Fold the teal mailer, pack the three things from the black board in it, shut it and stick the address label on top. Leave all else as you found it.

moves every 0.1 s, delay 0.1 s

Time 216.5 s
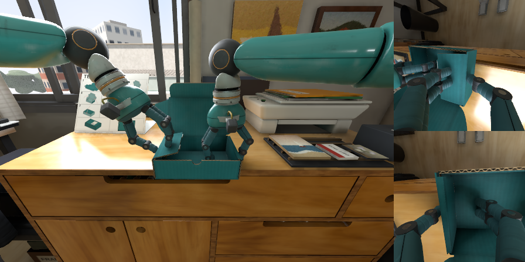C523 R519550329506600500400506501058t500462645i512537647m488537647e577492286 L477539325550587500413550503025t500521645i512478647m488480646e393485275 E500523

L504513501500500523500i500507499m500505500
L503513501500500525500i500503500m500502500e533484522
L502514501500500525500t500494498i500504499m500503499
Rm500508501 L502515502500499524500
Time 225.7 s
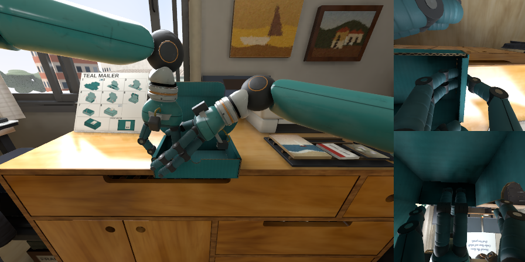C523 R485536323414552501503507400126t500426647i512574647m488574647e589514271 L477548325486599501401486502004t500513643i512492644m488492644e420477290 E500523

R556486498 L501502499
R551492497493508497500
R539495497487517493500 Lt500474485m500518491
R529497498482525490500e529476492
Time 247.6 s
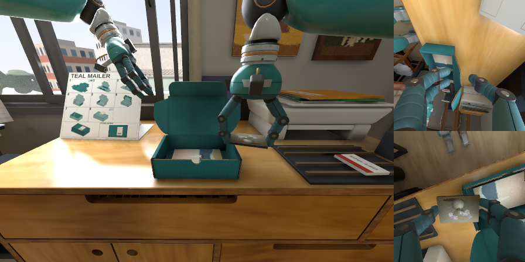C523 R522531320500600499403500524070t500455646i512542647m488542646e588483285 L463512354551585489501512599034t500526645i512475647m488475646e414470289 E500523

R454504513500482501500
R455505518500486501500
R458507521501492500500
R471516515501496500500
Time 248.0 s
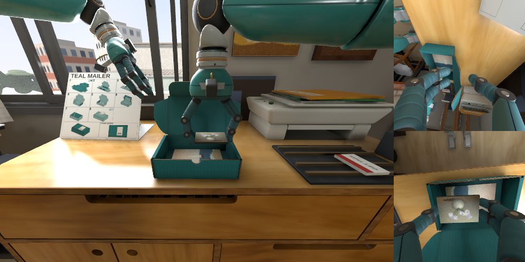C523 R504533326500600499400500504070t500455646i512542647m488542646e573482289 L463512354551585489501512599034t500526645i512475647m488475646e414470289 E500523

R488524507
R499528502
R500525501
R500518500
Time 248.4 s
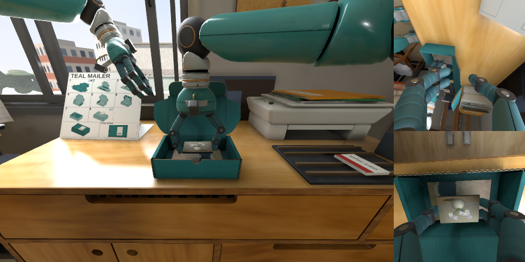C523 R499545329500600500400500502070t500455646i512542647m488542646e563487289 L463512354551585489501512599034t500526645i512475647m488475646e414470289 E500523

R500511500
R500506500
R500505500
R500503500
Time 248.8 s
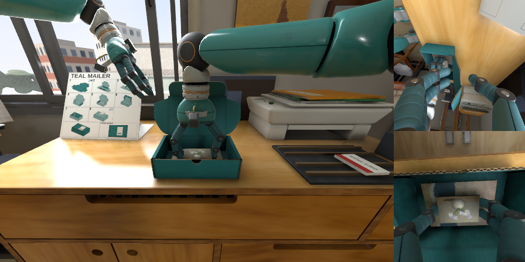C523 R499548329500600500400500502070t500455646i512542647m488542646e563489289 L463512354551585489501512599034t500526645i512475647m488475646e414470289 E500523

hold
hold
Rt500505500i500496500m500496500
R501500499t500501500i500500501m500500501
R501499499t500499500i500502500m500502500
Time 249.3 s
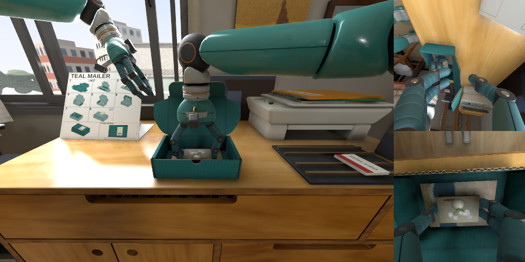C523 R499548329499600500400499502071t500454646i512542647m488542646e563489289 L463512354551585489501512599034t500526645i512475647m488475646e414470289 E500523

R500497500t500497500i500503500m500503500
R500490500t500496500i500504500m500504500e499491502
R501480500t500494500i500507500m500507500
R506470498t500496500
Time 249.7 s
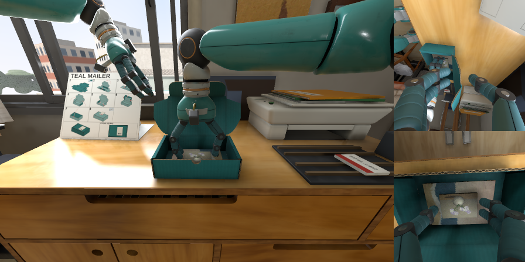C523 R499545328500600500400500502078t500451646i512546647m488546647e563488289 L463512354551585489501512599034t500526645i512475647m488475646e415471289 E500523

R513465493
R532472486500502500500
R549485479499506500500
R560495483499517500500
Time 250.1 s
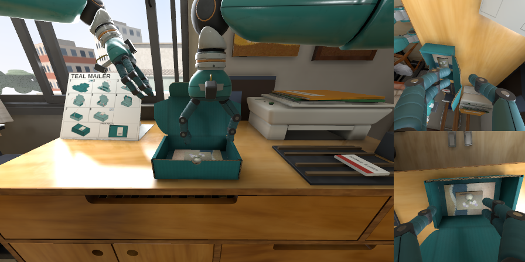C523 R512533323500600500400500506086t500448646i512551647m488551647e579483288 L463512354551585489501512599034t500526645i512475647m488475646e415471289 E500523

R563497490500528500500
R564500497500533500500e552497478
R564501500499534499500
R563501501499534499500
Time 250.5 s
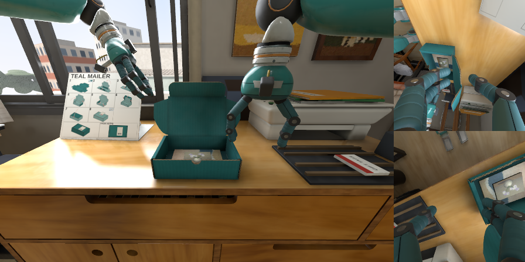C523 R537532321500600501410499544086t500448646i512551647m488551647e597483281 L463512354551585489501512599034t500526645i512475647m488475646e415470289 E500523

R563500501500533500500
R564501501500533500500
R564501501500534500500
R563504500500534499500
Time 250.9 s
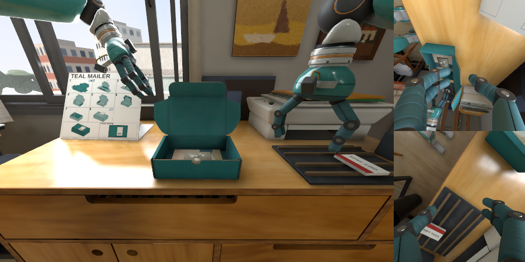C523 R568532321499600500449500586086t500448646i512551647m488551647e618480265 L463512354551585489501512599034t500526645i512475647m488475646e415470289 E500523

R563507498500533499500
R562509497500530500500
R558509497500525500500
R540507498500515499500
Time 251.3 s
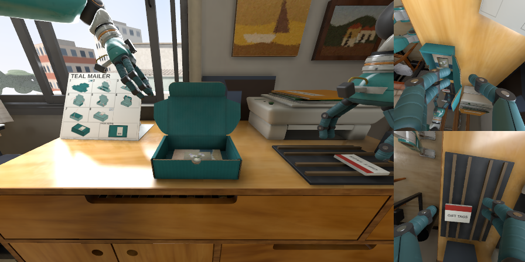C523 R595536320499600500492500600086t500448646i512551647m488551647e628477253 L463512354551585489501512599034t500526645i512475647m488475646e415471289 E500523

R518503499
hold
R500500500
hold
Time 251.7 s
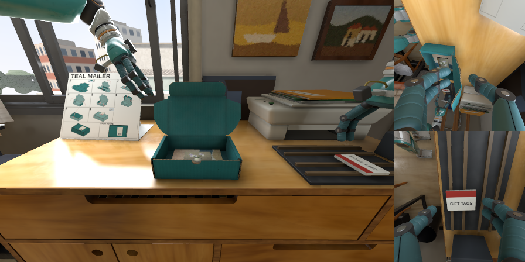C523 R600537320500600500496500600086t500448646i512551647m488551647e629477251 L463512354551585489501512599034t500526645i512475647m488475646e415470289 E500523

hold
R501515502500501500500
R502528503500502500500
R502527502500502500500e498508501
R501517501
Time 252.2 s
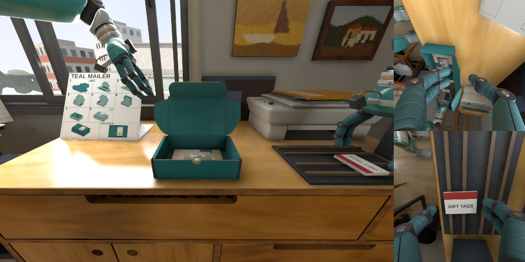C523 R600544320500600499498501600086t500448646i512551647m488551647e628480251 L463512354551585489501512599034t500526645i512475647m488475646e415470289 E500523

R501511500
R500510500
R500506500
R499505500
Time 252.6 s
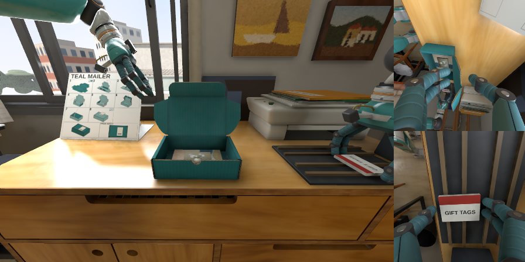C523 R600549321500600500499500600085t500448646i512550647m488549647e628482251 L463512354551585489501512599034t500526645i512475647m488475646e415471289 E500523

Rm500502500
hold
R500501501i500502500m500503500
hold
Rt500505500i500497500m500497500
R500502501t500513500i500488500m500489500
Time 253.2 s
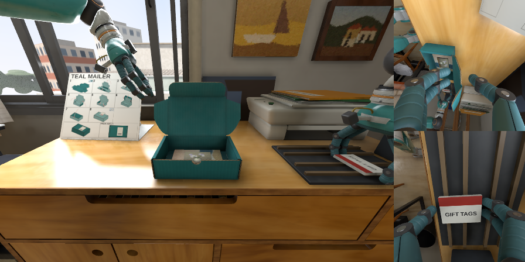C523 R600550321500600500498500600084t500448646i512550647m488549647e628482251 L463512354551585489501512599034t500526645i512475647m488475646e415471289 E500523

R500503501m500488500
Rt500509500i500488500m500489500
R500503498499500500500t500497500i500499500m500499500
Rt500502500i500498500m500496500
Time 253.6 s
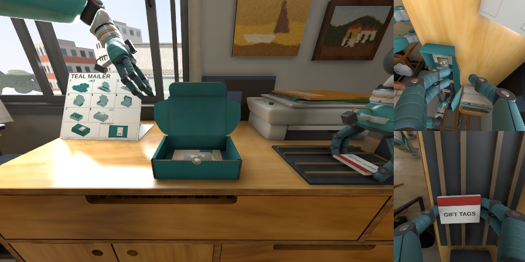C523 R600550321500600501499499600072t500455646i512544647m488544647e628482251 L463512354551585489501512599034t500526645i512475647m488475646e415471289 E500523

Rt500506500i500495500m500493500
Rt500508499
R500502498t500510499i500491500m500490499
R500501498i500490500m500489499
R500497498m500488499
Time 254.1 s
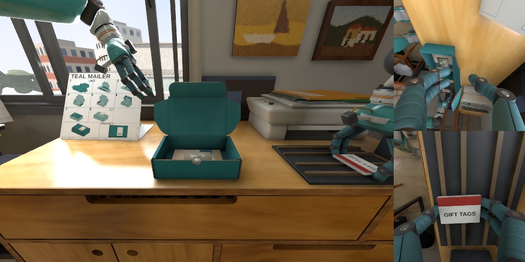C523 R600550321500600501499499600071t500456646i512545646m488544647e628482251 L463513354551585489501512599034t500526645i512475647m488475646e415471289 E500523

R500490497
R497481498500499500500t500510499m500490499
R488473500500493500500
R476470501499487500500
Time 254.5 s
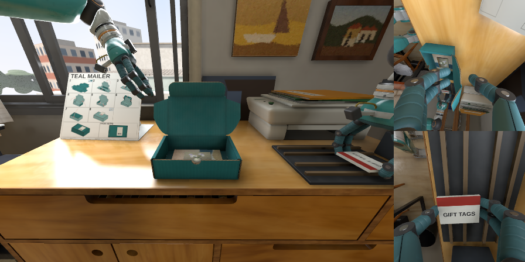C523 R599544320500600501497499600070t500455645i512543647m488543647e628479251 L463512354551585489501512599034t500526645i512475647m488475646e415470289 E500523

R466476500499484500500
R462485498499482500500
R460492496500481500500
R459494495500481500500
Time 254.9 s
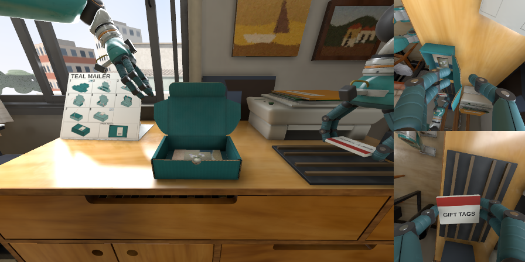C523 R587536320500600500475500597070t500455645i512543647m488542646e626478256 L463512354551585489501512599034t500526645i512475647m488475646e415471289 E500523

R458495495499481500500
R458495496499481501500
R458495496500481501500
R459496495500481500500
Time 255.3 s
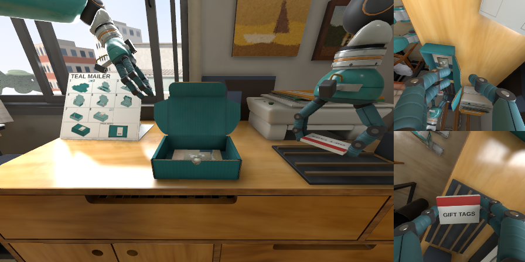C523 R566533318500600500445500584070t500455645i512543647m488542646e617481265 L463512354551585489501512599034t500526645i512475647m488475646e415471289 E500523

R459496496500481500500e479501520
R458496497500481501500e477500521
R457498500499481500500
R458501503499481500500
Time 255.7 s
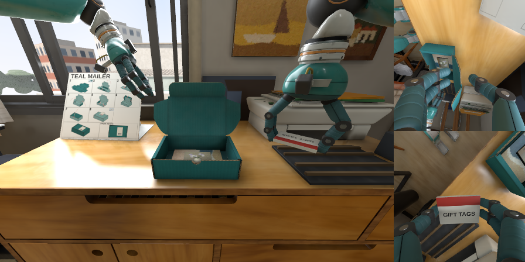C523 R550531316500600500426500567070t500455645i512543647m488542646e610481272 L463512354551585489501512599034t500526645i512475647m488475646e415470289 E500523

R458501506500481501500
R458502506500481501500
R458502506500481500500
R458502507500481500500
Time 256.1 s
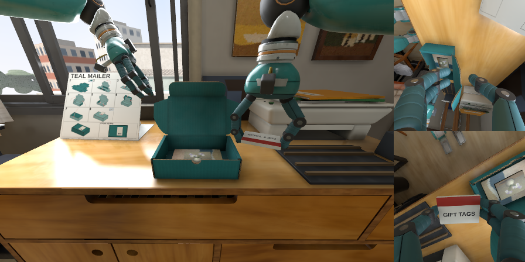C523 R529531318500600499408500540070t500455645i512543647m488542646e592483283 L463512354551585489501512599034t500526645i512475647m488475646e415470289 E500523

R458503508500481500500
R459503510500481501500
R460504514501483501500
R461506518501486500500
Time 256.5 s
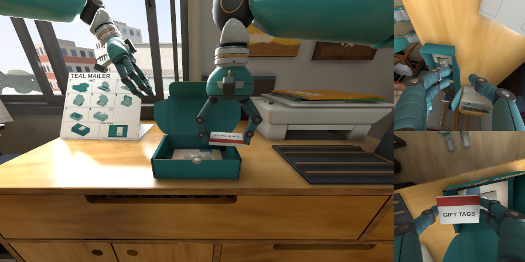C523 R513532321500600499401500516070t500455645i512543647m488542646e580483288 L463512354551585489501512599034t500526645i512475647m488475646e415470289 E500523

R469512516500492500500
R479519512
R490526507
R497528502
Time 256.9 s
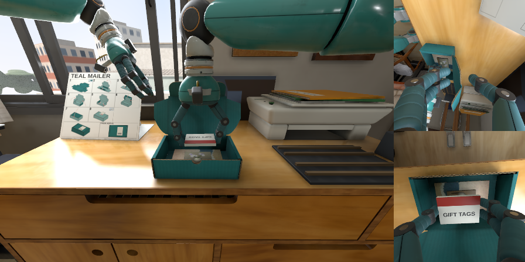C523 R499539328500600499400500502070t500455645i512543647m488542646e563485290 L463512354551585489501512599034t500526645i512475647m488475646e415470289 E500523

R500522500
R501513500
R500508500
R500507499
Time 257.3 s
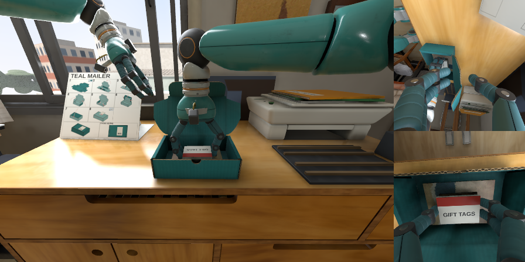C523 R499547329500600500400500503070t500455645i512543647m488542646e563489289 L463512354551585489501512599034t500526645i512475647m488475646e415470289 E500523

R500504499
R500502500
hold
hold
R501501500t500508500i500495500m500493500
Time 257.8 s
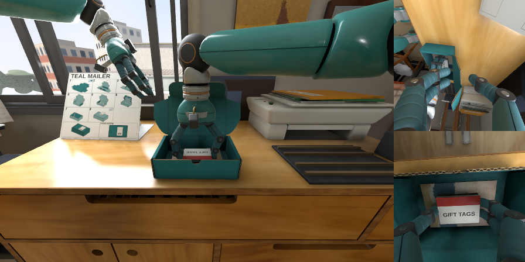C523 R499548329499600500400499503070t500455645i512542647m488542646e563489289 L463512354551585489501512599034t500526645i512475647m488475646e415470289 E500523

R501500500t500503500i500498500m500498500
R500499500t500499500i500501500m500501500
R500497500t500498500i500502500m500502500e500494501
R500489500t500497500i500503500m500503500
R500480500t500496500i500504500m500504500
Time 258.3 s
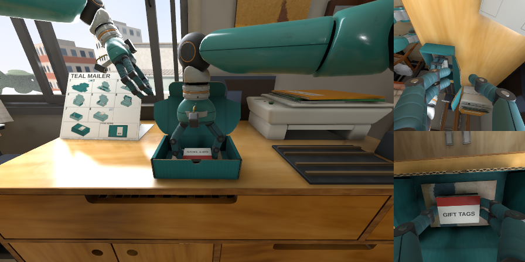C523 R499546329500600500400500503075t500453646i512544647m488544647e563487289 L463512354551585489501512599034t500526645i512475647m488475646e415470289 E500523

R500472500i500504500m500505500
R500467500t500498500
R500477500i500502500m500502500
hold
